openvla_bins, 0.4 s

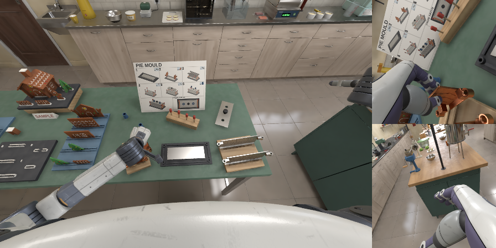R 513 -110 427, 22 -29 93, 96 26 -14, 96, tips 15 -12 123, 21 106 124, 4 106 125, -13 107 122, -28 104 102. L -216 83 696, -38 35 86, -29 83 -47, 0, tips 15 -38 124, 24 -51 126, 7 -53 125, -10 -41 57, -21 -41 52. Base. Head -3 55. Camera 726, 0 -57 -82

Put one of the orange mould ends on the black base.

128 128 128 128 128 128 255 128 128 128 128 128 128 128 128 128 128 128 128 128 128 128 145 133 127 128 161 175 0 128 128 128 128 128 128 128 128 128 128 127 127 128 127 127 128 128 128 128 128
